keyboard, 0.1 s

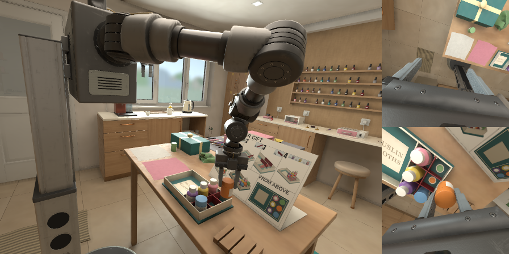R 164 337 573, 0 100 0, 99 0 -11, 44. L -321 -62 1266, 0 100 0, 61 0 -79, 110. Base. Camera 466, 2 22 97, 100 -8 0

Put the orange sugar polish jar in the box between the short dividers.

R> a10 f5 w4 x10
